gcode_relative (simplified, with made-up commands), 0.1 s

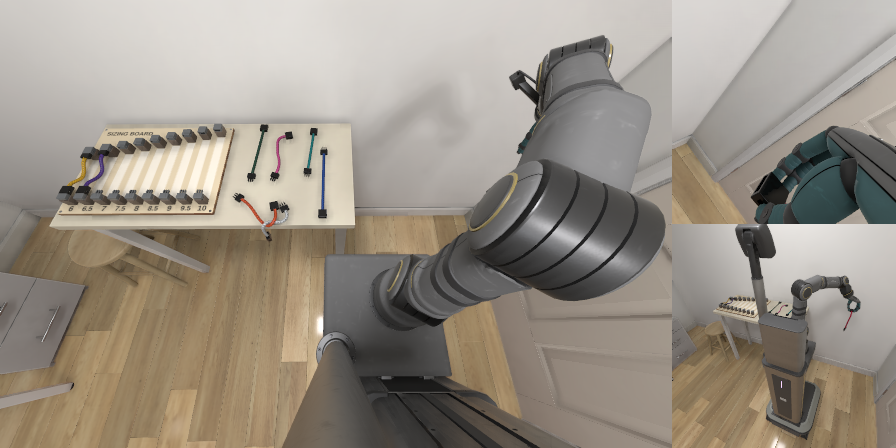R 360 -280 1026, 0 0 -100, 16 -99 0, 21, tips 13 21 105, 18 54 106, 4 54 105. Base. Head 0 66. Camera -1 157 1415, 41 0 -91, 0 -100 0

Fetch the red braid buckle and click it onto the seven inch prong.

G91 G1 X0.0 Y0.0 Z0.0 A0.0 B0.0 C0.0 S5.7
M100 (base) 2.1 27.4 0.0
